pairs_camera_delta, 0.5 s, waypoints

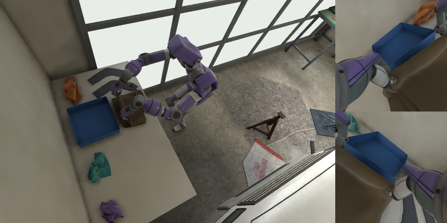R -407 -138 1553, -10 44 89, -87 39 -29, 1, tips 18 42 122, 16 60 125, 4 58 125, -13 53 121. L -321 32 1480, -10 44 89, 92 -31 26, 1, tips 18 -42 123, 19 -59 126, 5 -56 125, -12 -51 122. Base. Camera 1469, 15 -46 -87

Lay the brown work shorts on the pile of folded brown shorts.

R: position x=-20 y=+18 z=+24 rotation rx=+4.5 ry=+7.8 rz=-3.5 grip=-1 thumb thumb_x=+2 thumb_y=+28 thumb_z=-15 index index_x=+3 index_y=-22 index_z=-9 middle middle_x=+1 middle_y=-10 middle_z=-5 ring ring_x=+0 ring_y=+0 ring_z=+0 | L: position x=-20 y=+17 z=+24 rotation rx=+3.8 ry=+8.2 rz=-3.6 grip=-1 thumb thumb_x=+1 thumb_y=-30 thumb_z=-16 index index_x=+1 index_y=+23 index_z=-10 middle middle_x=+0 middle_y=+11 middle_z=-5 ring ring_x=+0 ring_y=+0 ring_z=+0 | base forward=+0 left=+0 turn_left=+0.0
